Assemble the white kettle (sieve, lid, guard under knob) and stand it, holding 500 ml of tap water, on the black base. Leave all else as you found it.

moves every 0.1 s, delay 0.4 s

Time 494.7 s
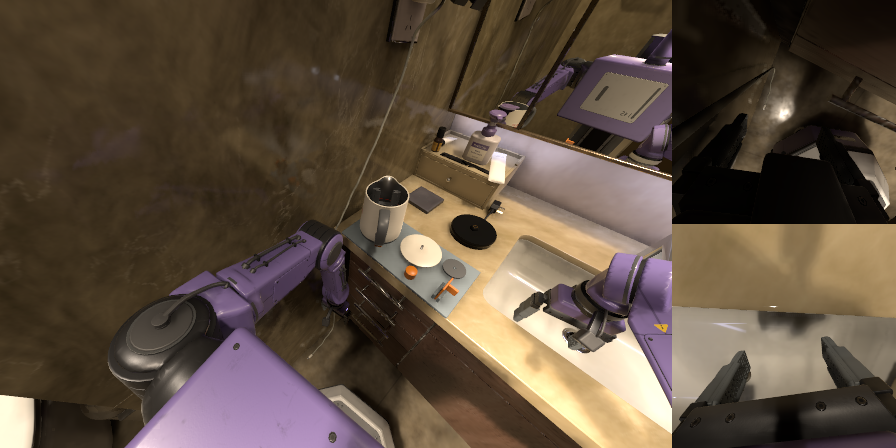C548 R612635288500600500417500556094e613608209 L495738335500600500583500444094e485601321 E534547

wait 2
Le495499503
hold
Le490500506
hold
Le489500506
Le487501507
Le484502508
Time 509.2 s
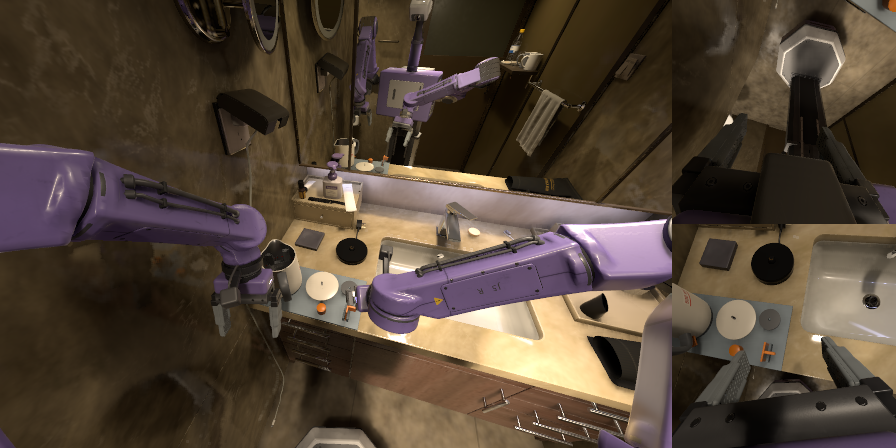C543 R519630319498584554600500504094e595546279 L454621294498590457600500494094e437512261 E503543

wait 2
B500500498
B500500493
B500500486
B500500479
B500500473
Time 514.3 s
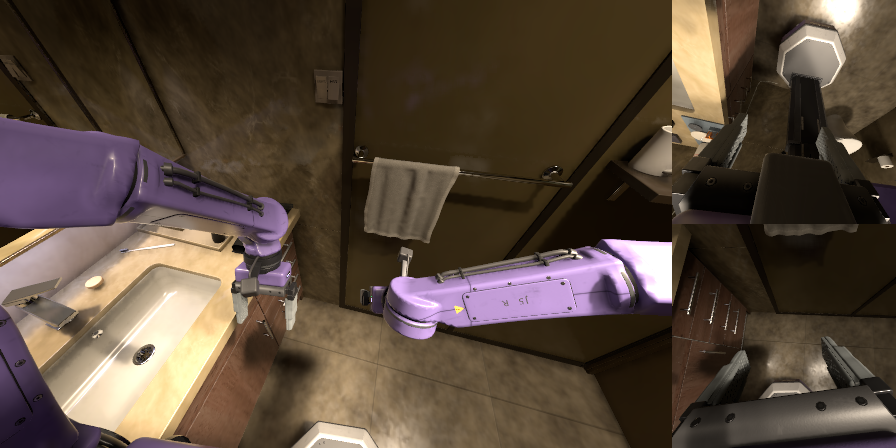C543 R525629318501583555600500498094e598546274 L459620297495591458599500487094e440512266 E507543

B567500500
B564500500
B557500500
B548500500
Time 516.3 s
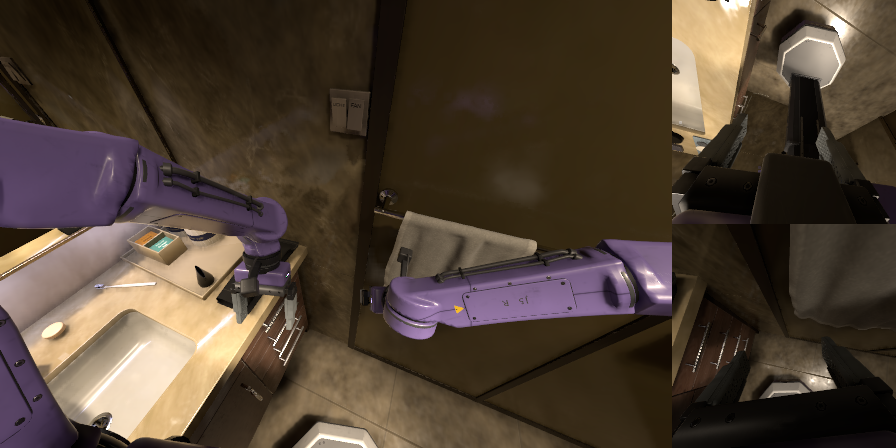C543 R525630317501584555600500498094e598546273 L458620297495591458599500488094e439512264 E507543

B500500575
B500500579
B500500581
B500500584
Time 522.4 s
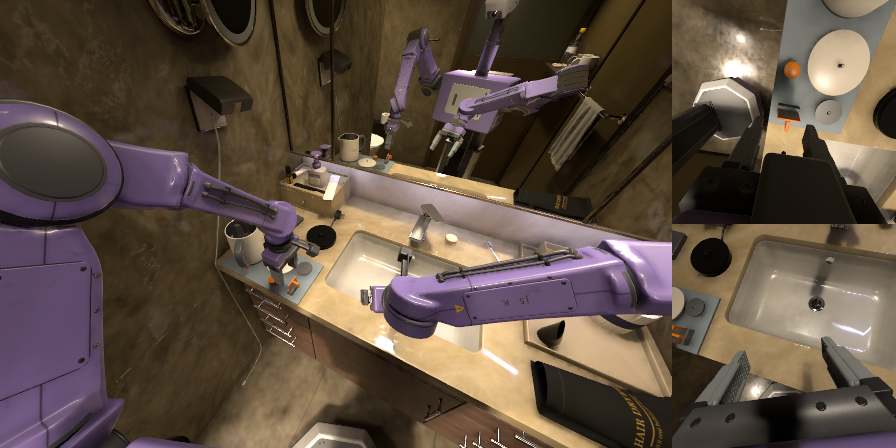C543 R525630317501584555600500498094e598546272 L460640339495600502545500589054e432526287 E507543

L504518499
L502516499
L501514500
L500509500
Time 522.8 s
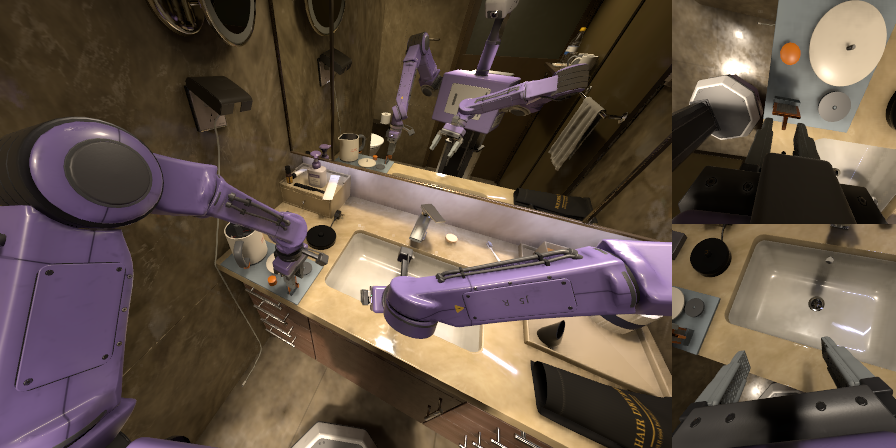C543 R525630317501584554600500498094e598546272 L465648339496600502546500589030e437530290 E507543

L500505500
hold
hold
L500500500500500500470
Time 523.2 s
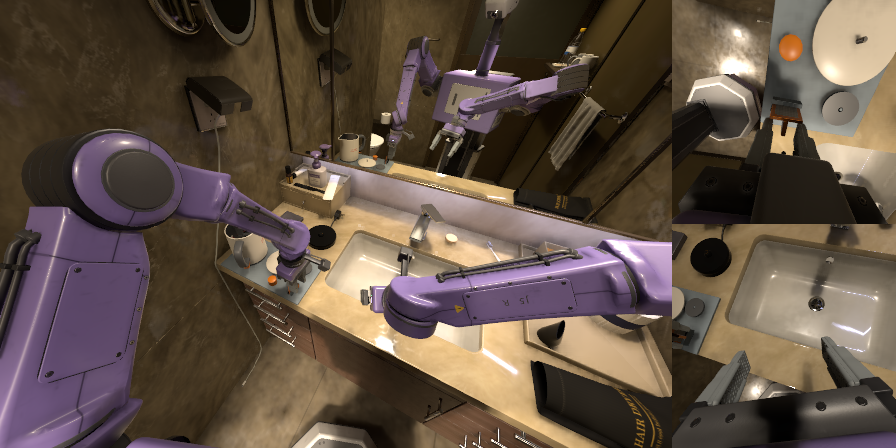C543 R525630317501584555600500498094e598546272 L466654339496600502546500589030e440533293 E507543

hold
hold
hold
hold
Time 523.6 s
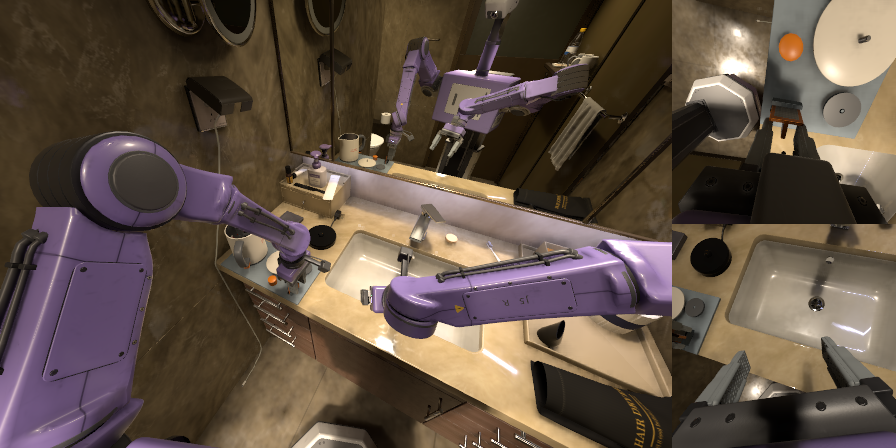C543 R525630317501584555600500498094e598546272 L466654339496600502546500589030e440534294 E507543

hold
L500491500
L500482500
L498470502500502500500e488485488
L495464504500504500500e482484487
L487457511500510500500e472485486
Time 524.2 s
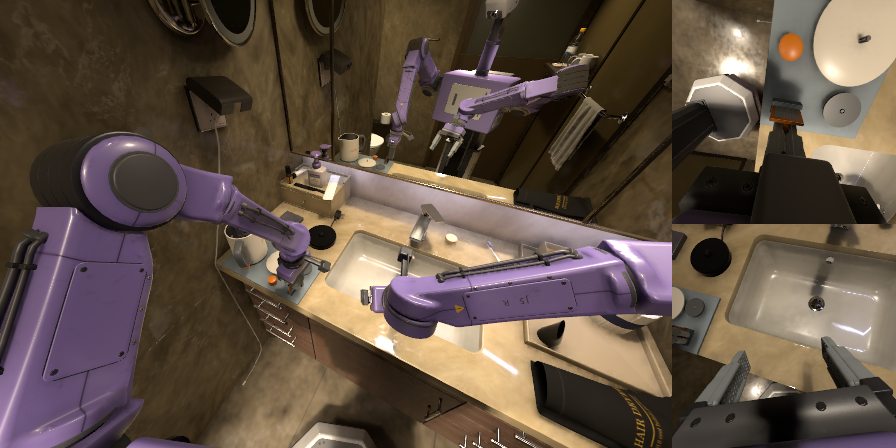C543 R525630317501584554600500498094e598546272 L466654339496600502546500589005e440534294 E507543

L479452518500515500500e466487486
L472448524500520500500e461491487
L469448527500521500500e462495489
L467453529499522501500e464501493
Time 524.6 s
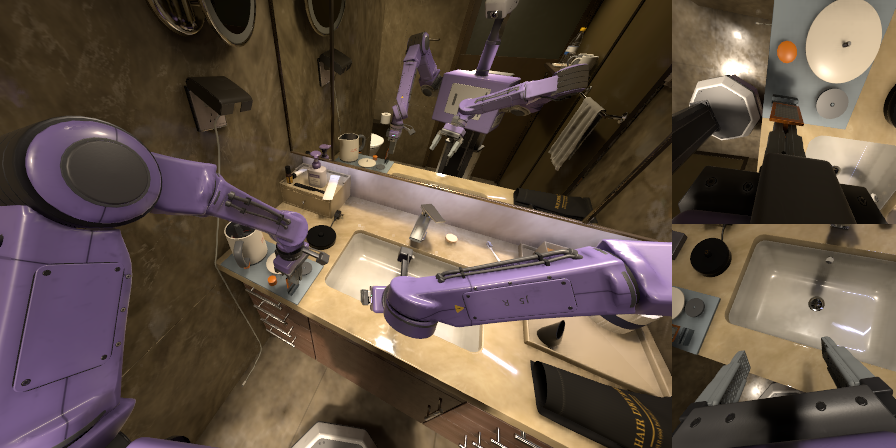C543 R525630317501584555600500498094e598546272 L465645340496600502549500587005e437530290 E507543

L465461531499522501500
L461472534499523500500
L459481536499523500500
L456490538499522500500
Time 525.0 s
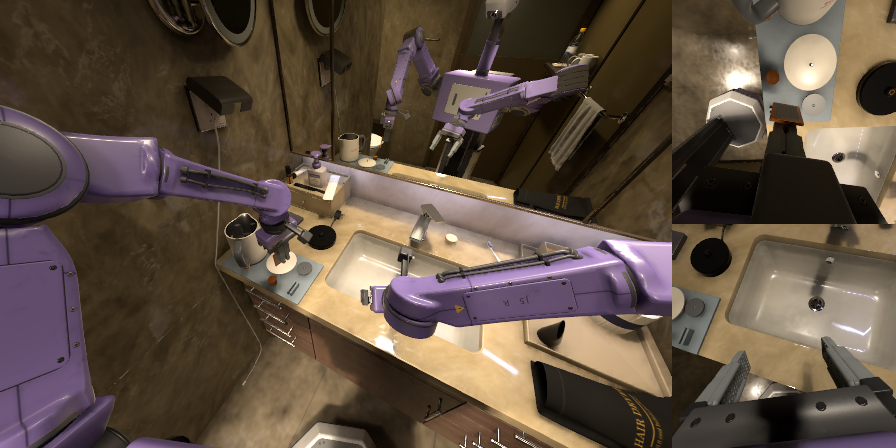C543 R525630317501584555600500498094e598546272 L456628347498600503566499575005e425526286 E507543

L454495539499522500500
L453499540499522500500
L454500541499522499500
L456500539499521500500
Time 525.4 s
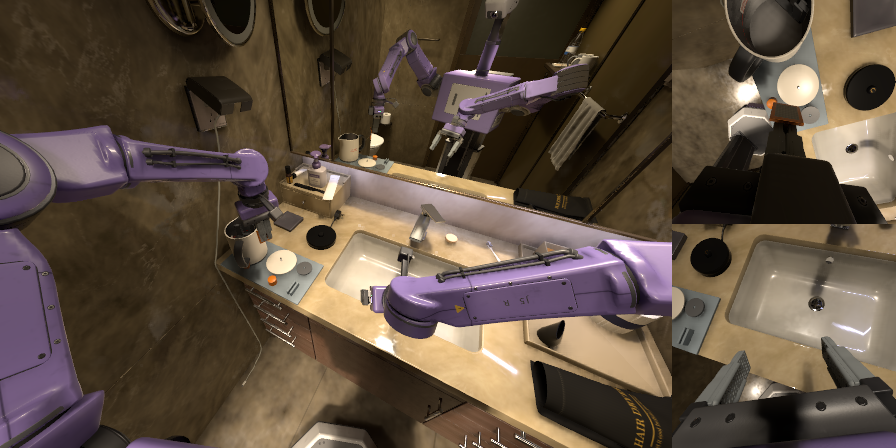C543 R525630317501584555600500498094e598546272 L443618359498600502584500555005e414529286 E507543

L459500536499520500500
L467500529500516500500
L476500521500512500500
L487500512
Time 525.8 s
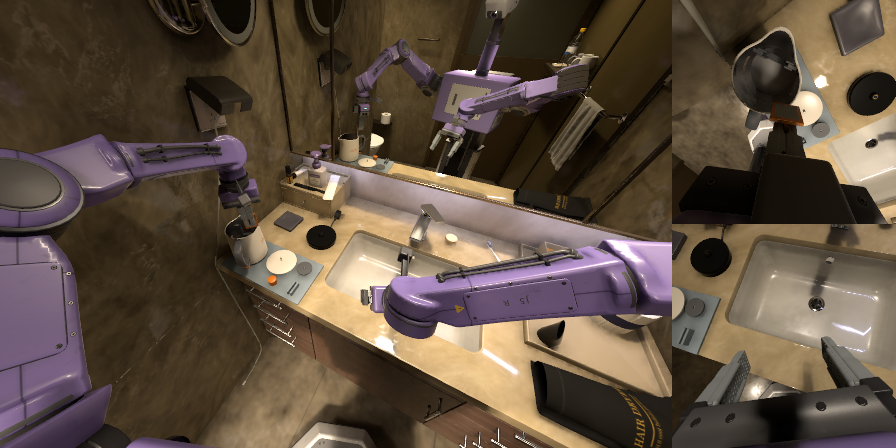C543 R525630317501584555600500498094e598546272 L428618372500600501595500532005e409539292 E507543

hold
hold
hold
hold
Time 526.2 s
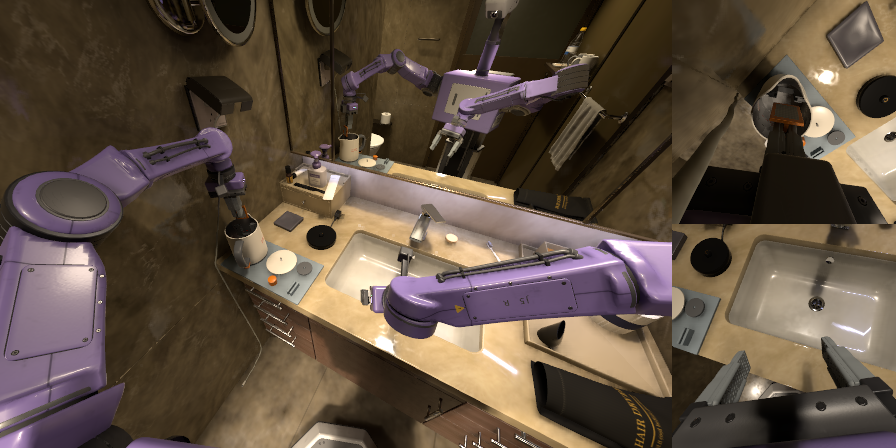C543 R525630317501584554600500498094e598546272 L417618381500600500599500514005e410549298 E507543

L501507499
L503515498e496505501
L503519498
L503519499
L501516499
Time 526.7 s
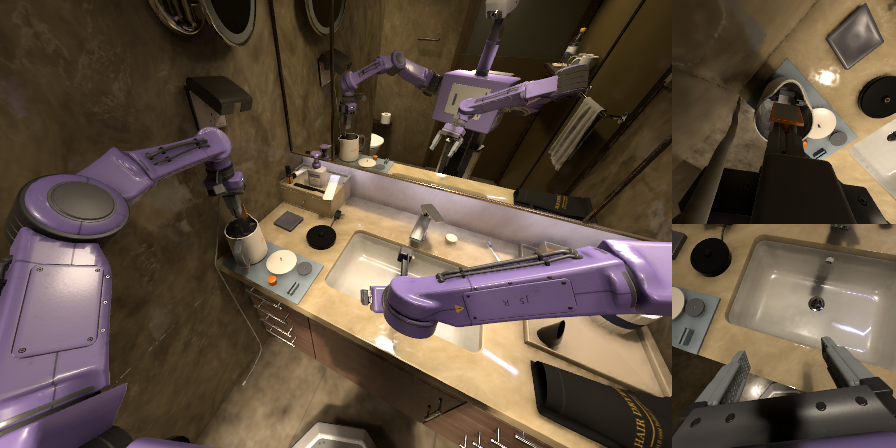C543 R525630317501584555600500498094e598546272 L416618382500600500599500513005e410550299 E507543

L501514499
L500509499
hold
hold
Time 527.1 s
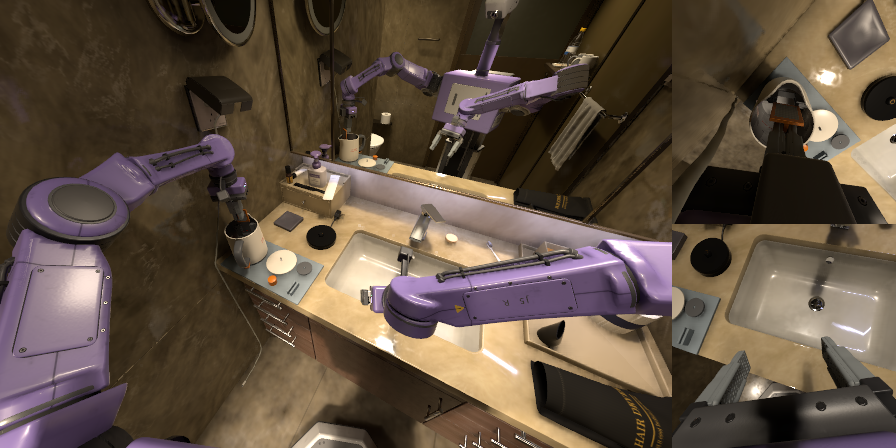C543 R525630317501584554600500498094e598546272 L417623382500600500599500513005e409552300 E507543

L500501500
hold
hold
L500507500
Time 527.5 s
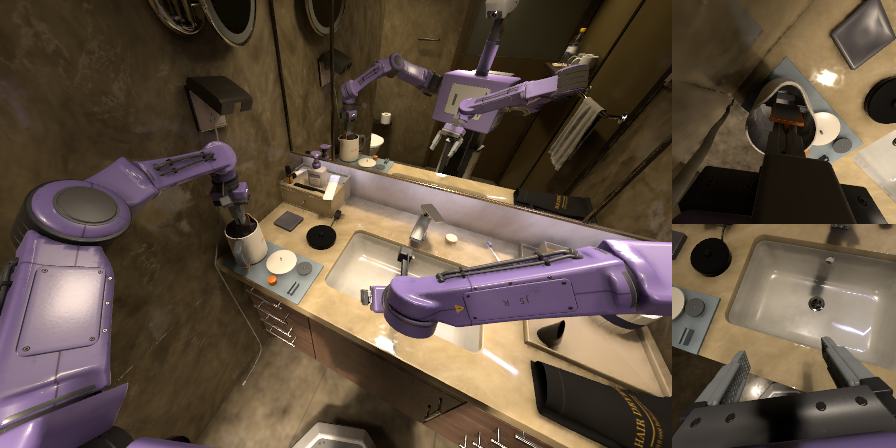C543 R525630317501584555600500498094e598546272 L417626382500600500599500513005e409553300 E507543

L500514500
L500521500
L501524500
L501523500
L501520500
L500517500
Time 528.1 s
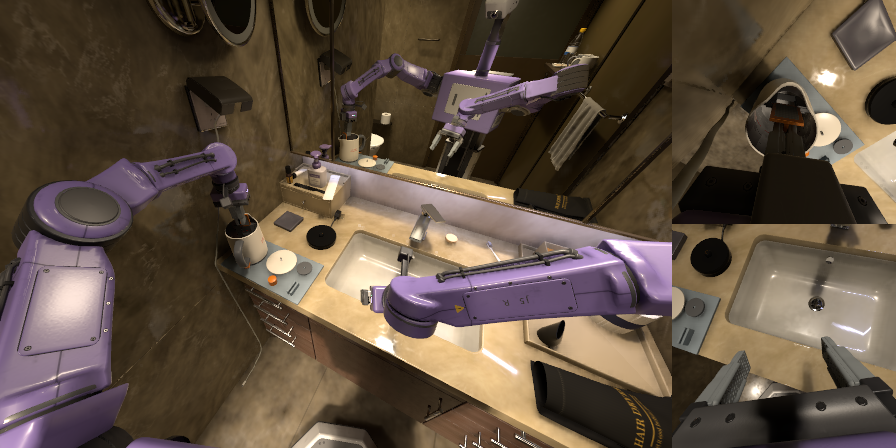C543 R525630317501584555600500498094e598546272 L417628382500600500599500513005e409553300 E507543

L500514500
L500510500
hold
hold
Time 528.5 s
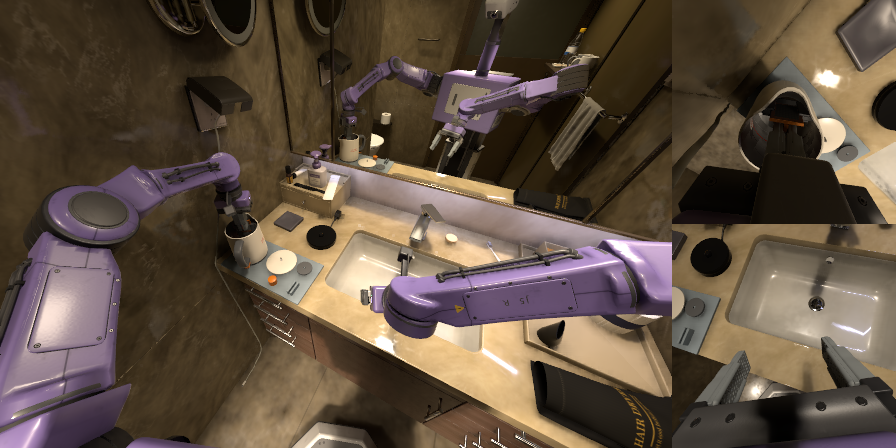C543 R525630317501584555600500498094e598546272 L417634382500600500599500513005e409556301 E507543

hold
L500503500
L500500500498500500510
hold
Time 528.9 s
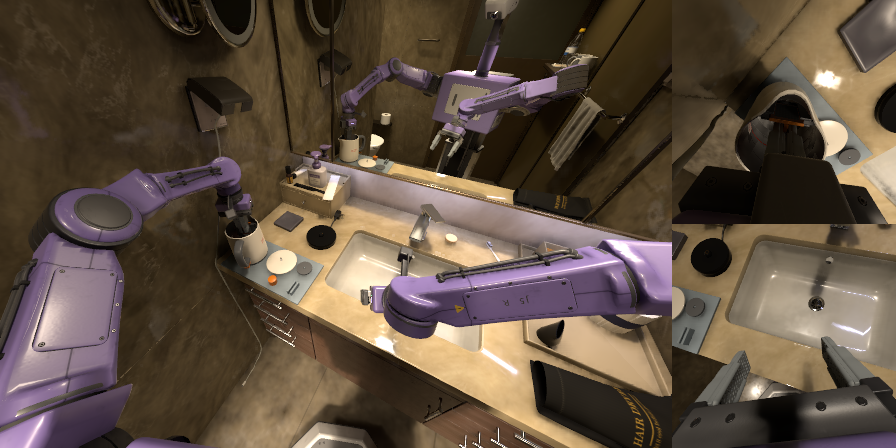C543 R525630317501584555600500498094e598546273 L417636382500600501599500513005e409557302 E507543

hold
hold
L501497499
L500490499
L500480499501500500535
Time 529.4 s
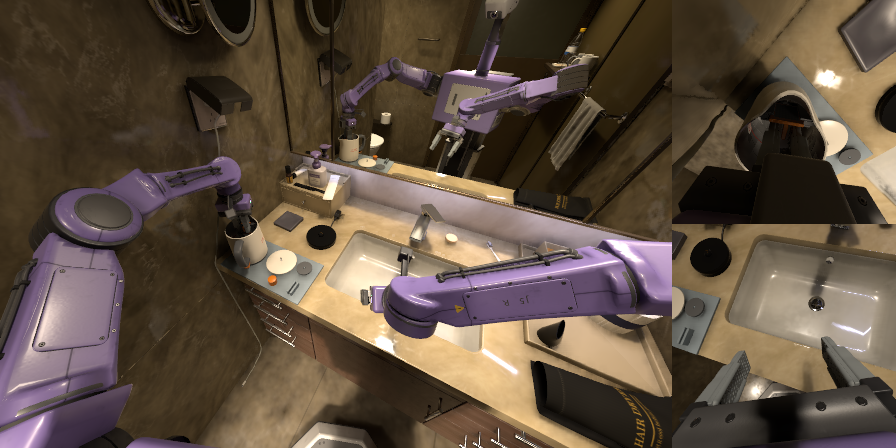C543 R525630317501584554600500498094e598546272 L417637382500600500599500513015e410557302 E507543

L501471495503500500500
L501466488505500501500e483471480
L502473476510500501500
L503484464515500502500
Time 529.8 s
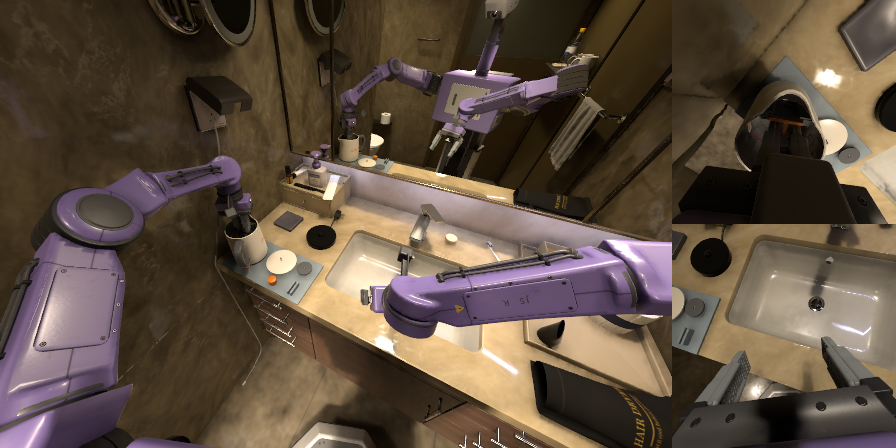C543 R525630317501584555600500498094e598546272 L417636381500600499599500513015e410557302 E507543

L505496456518500502500
L507503453520500502500
L508507453520501502500e480468453
L509509456519501502500e490471458
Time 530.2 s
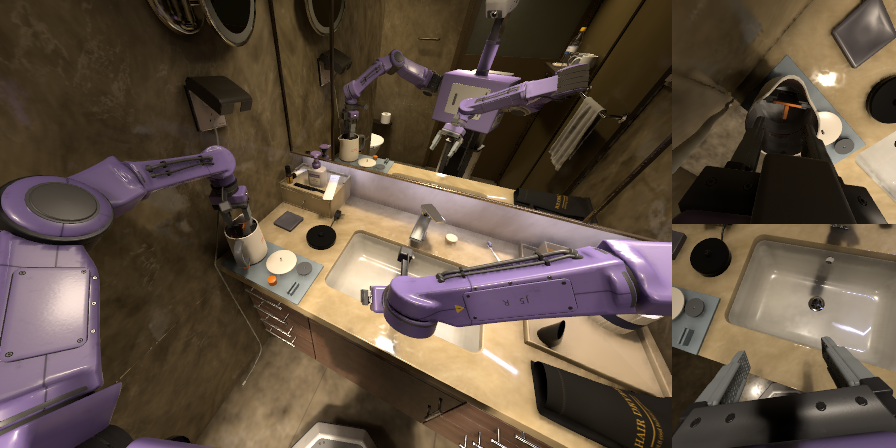C543 R525630317501584554600500498094e598546272 L417626378499600505599501513050e405548296 E507543

L507509464515501502500e498476469
L505507473511501501500
L503504484
hold
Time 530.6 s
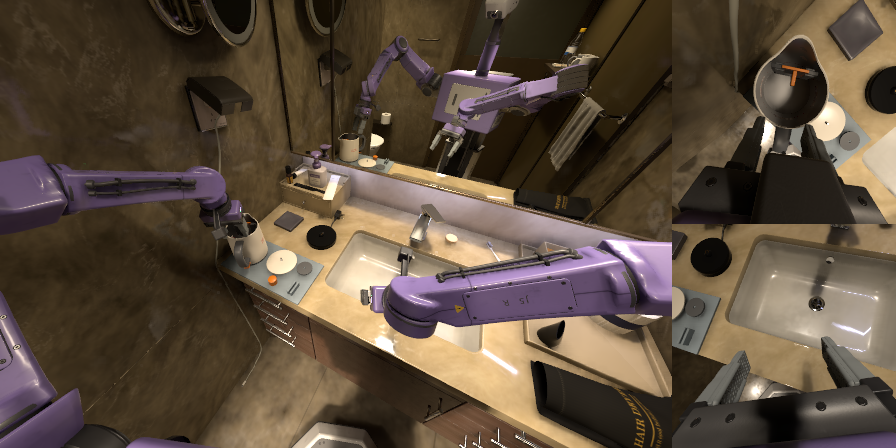C543 R525630317501584554600500498094e598546272 L419626364496596527599500514050e395535279 E507543

hold
L500501500
hold
hold
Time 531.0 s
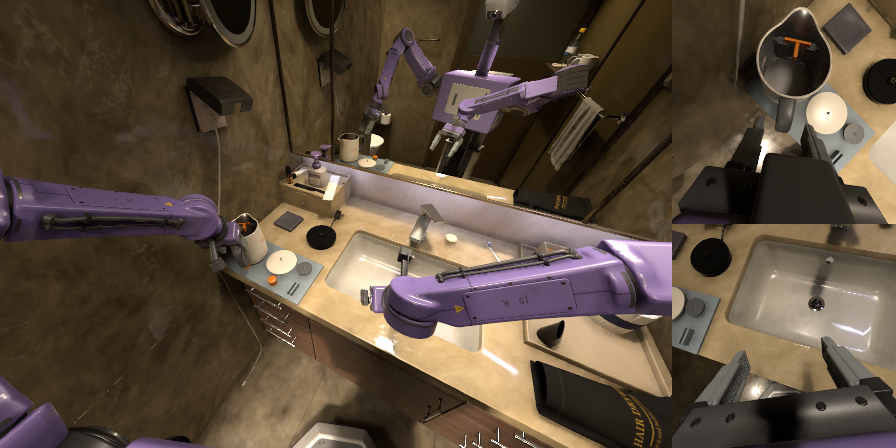C543 R525630317501584555600500498094e598546273 L421628354495591542599500513050e395528270 E507543

L499509504
L499518508
L498530514
L498536517e511516530
L498537517e510518530
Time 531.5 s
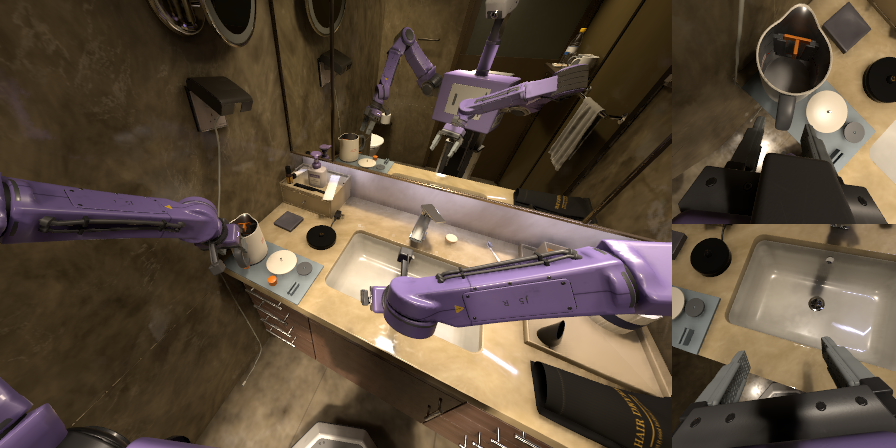C543 R525630317501584554600500498094e598546272 L421628353495591542599500513050e395528270 E507543

L499532515e509517526
L499525512e508514520
L499520509e506512516
L499513506e504508510
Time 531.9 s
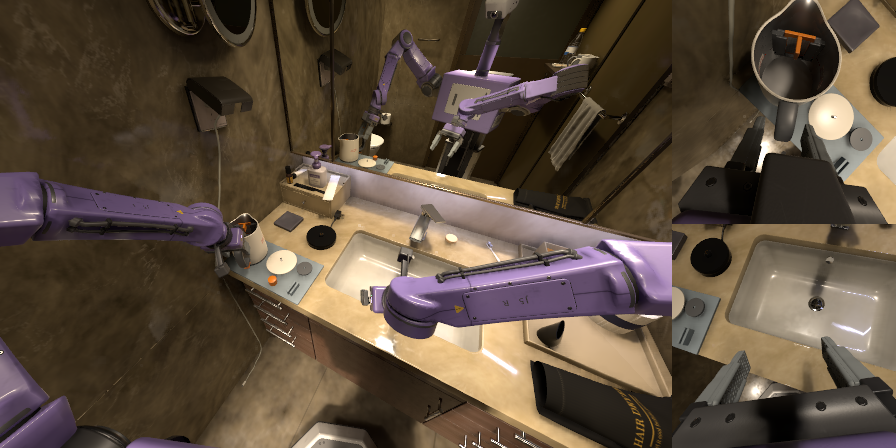C543 R525630317501584555600500498094e598546272 L420636357495591541599500513050e398531277 E507543

Le502504505
hold
hold
hold
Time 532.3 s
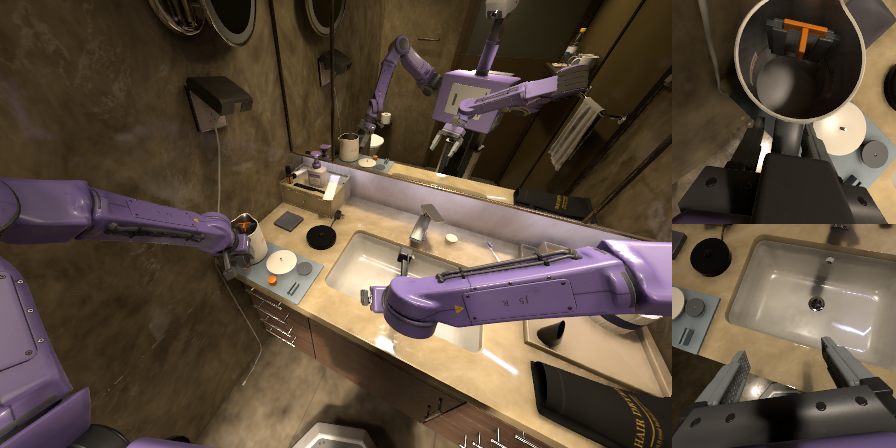C543 R525630317501584554600500498094e598546272 L420646361495591541599500513050e400536285 E507543

L500499500500500500460
L500500500500500500460
L501500500500500500467
L500500501
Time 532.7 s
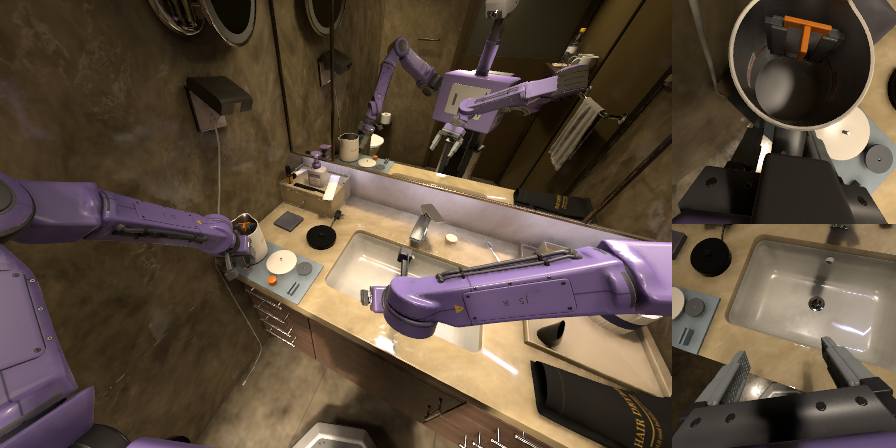C543 R525630317501584554600500498094e598546272 L420648362495591542599500513050e401537286 E507543

hold
hold
hold
hold
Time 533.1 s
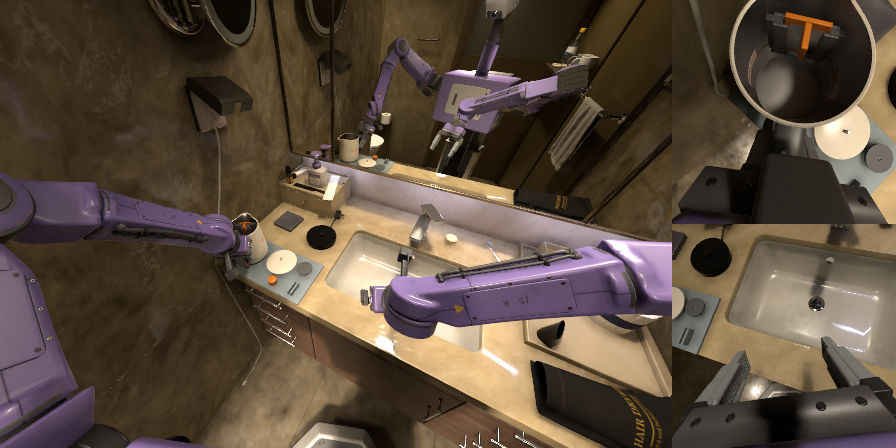C543 R525630317501584555600500498094e598546272 L420648362494591541599500513029e401537286 E507543

L500490501
L500480501
L500465501e488489480
L500455500502500500500e488486476
L501455499e489487477
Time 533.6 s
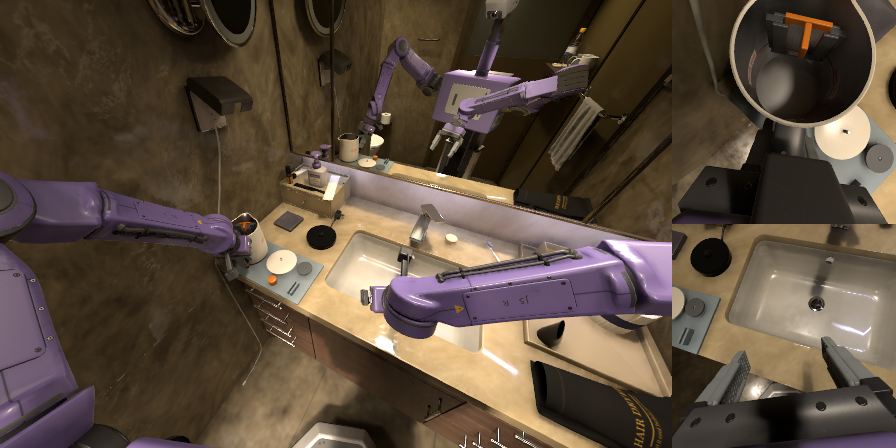C543 R525630317501584555600500498094e598546272 L420648362494591541599500513029e401537286 E507543

L501463499e492490482
L501477500
hold
hold
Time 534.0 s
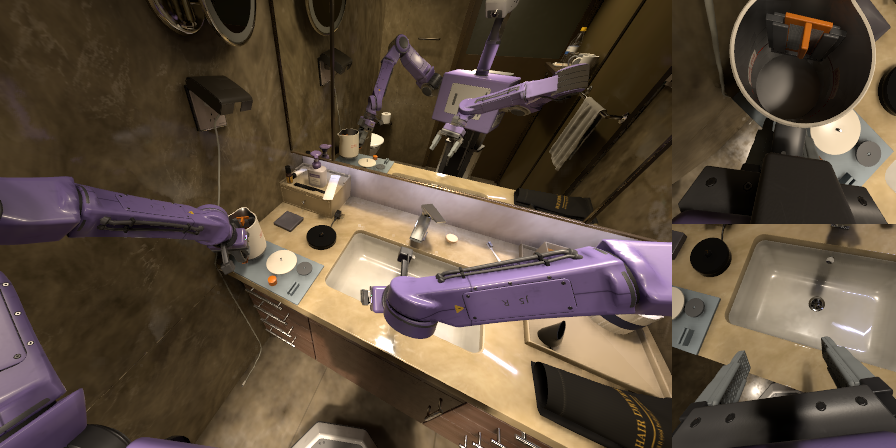C543 R525630317501584554600500498094e598546272 L420639362495591540599500513029e398534281 E507543

hold
hold
hold
hold
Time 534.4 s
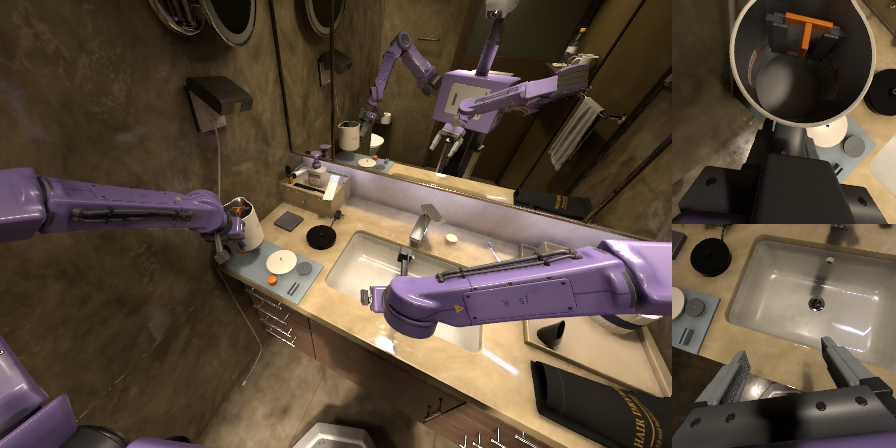C543 R525630317501584554600500498094e598546272 L420630362495591541599500513029e395532276 E507543

R499499501 L500498500502500500500
R496497508500497502500
R491494521500493505500e512516500
R489488538501489509500e522531499
R495482558503486512500e530543496
R511477577507484514500e535550489
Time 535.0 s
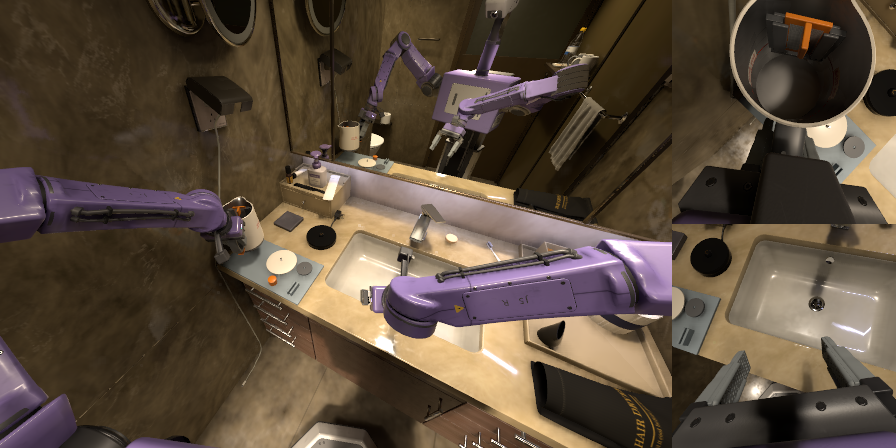C543 R525630317501584554600500498094e598546272 L420630362495591541599500513029e395532276 E507543

R538476591512485513500e538555481
R570479597518489509500e538556473
R603486592522494504500e535553467
R626494578523499498500e532546462
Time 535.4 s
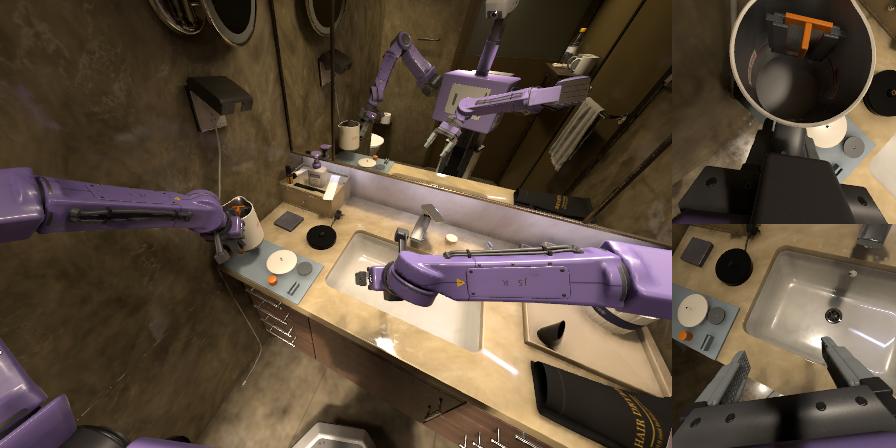C543 R522626331486583554599510511094e603554272 L420630362495591542599499513029e395532276 E507543

R633501558521503493500e525536461
R621504538518505490500e519525467
R592504521513505491500e513517474
R555501509e507511485
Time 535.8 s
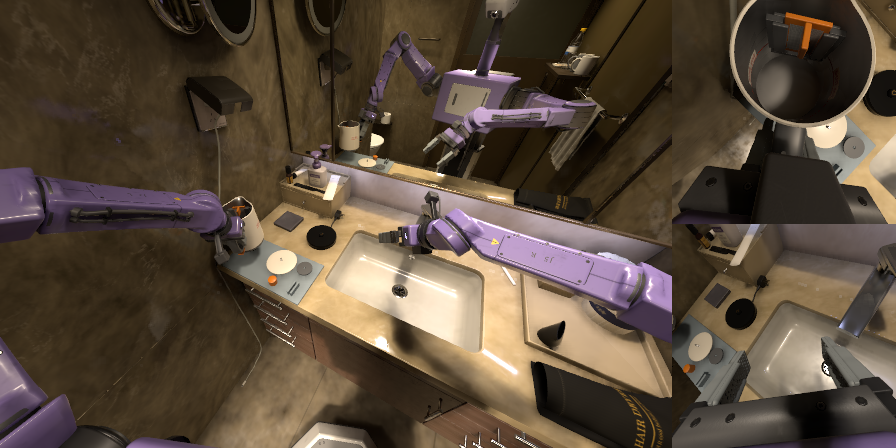C543 R544619362471570566595516526094e615571265 L420630362495591542599499513029e395532276 E507543

R525500503503502497500e503506493
Re501500498
R502500500
hold
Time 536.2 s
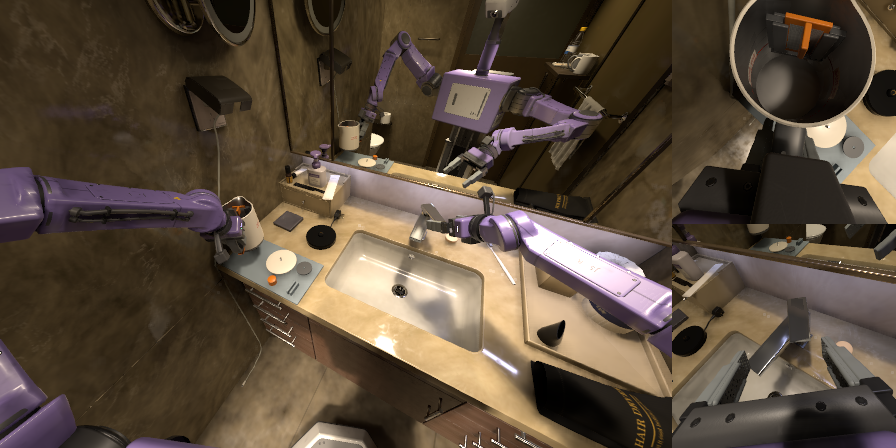C543 R581621375480558579597502523094e622581254 L420630362495591542599500513029e395532276 E507543

hold
R500499499500500500471 L510498499502503501500
L521498499502506501500
L540498498501512501500
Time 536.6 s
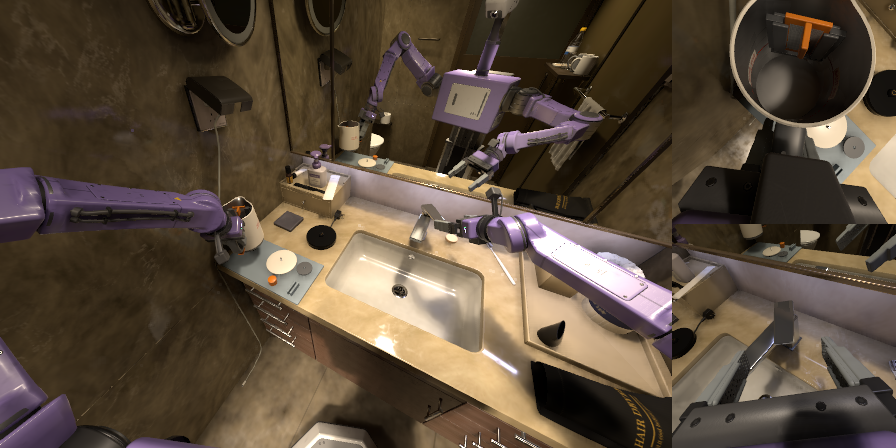C543 R585621375482558580598500522094e623582252 L420630362495591542599500513029e395532276 E507543

L554498498501516500500e513501513
L566498497501520500500
L571499497501521500500
L573499497501522500500e522504519
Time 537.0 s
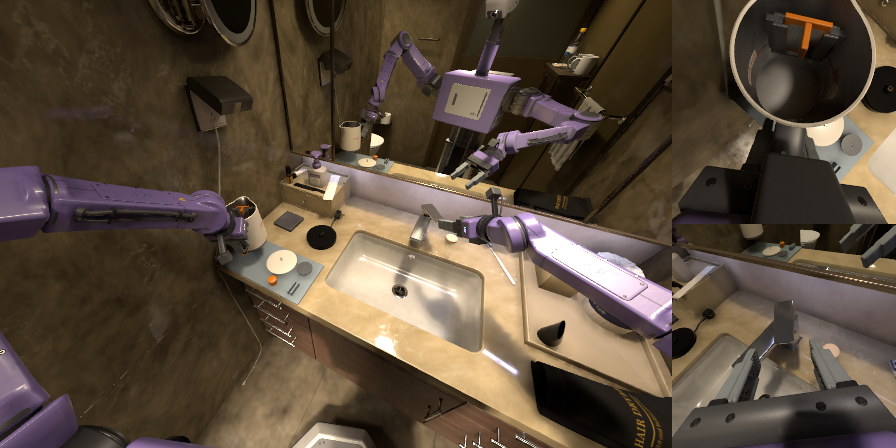C543 R585621375482558580598500522065e623582253 L424630362496591542600500509029e397531277 E507543

L574498497501522500500
L574498496501522499500
L574498496502522499500
L574498496502523499500e525512522
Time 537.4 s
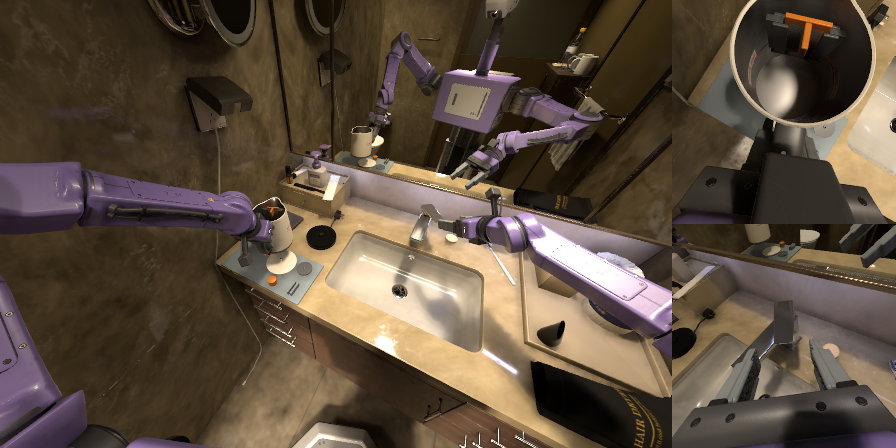C543 R584621375482558580598500522065e623582253 L445630361505591542599501487029e402532281 E507543

L574498496502523499500
L574499496501523499500
L572503496501522499500
L567512496501522499500
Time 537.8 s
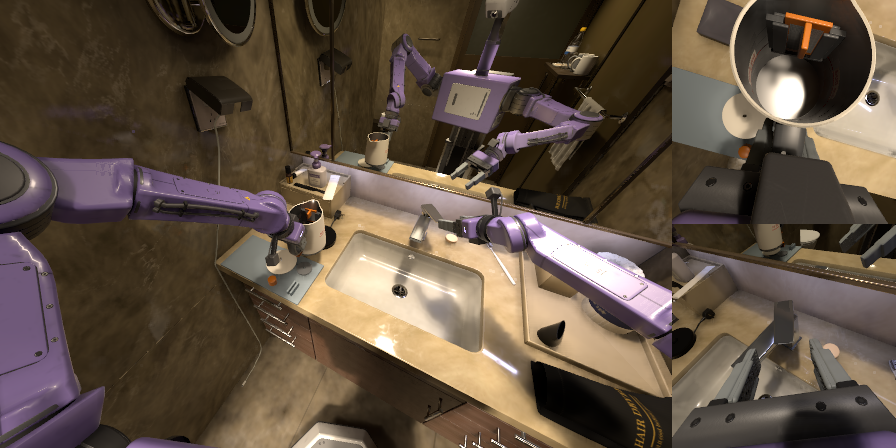C543 R584621375482558580598500522065e623582253 L469631360515591539592501462029e410534288 E507543

L559522496501521499500e529531523
L546534497501519499500e524536522
L535543498501516499500e520539520
L525550498502514499500
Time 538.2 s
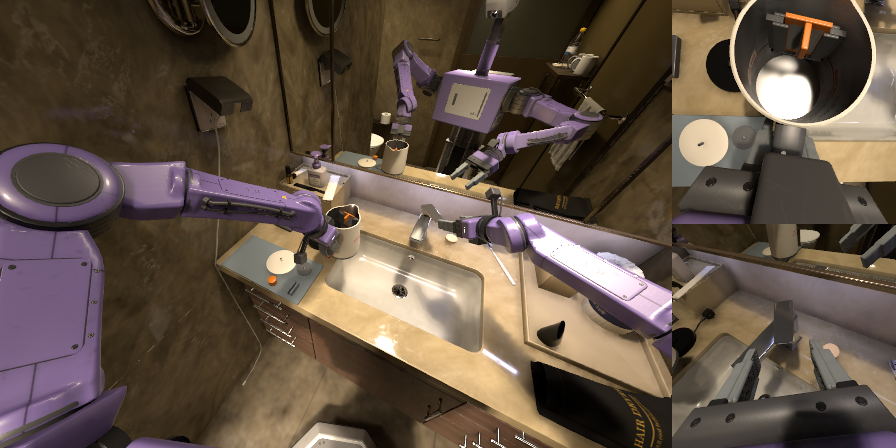C543 R584621375482558580598500522065e623582253 L493632359525591533579500439029e420539296 E507543

L520552498502513499500
L521548498501511499500
R500500500 L525541500501509499500
R499502503500503500500 L532528502501506499500
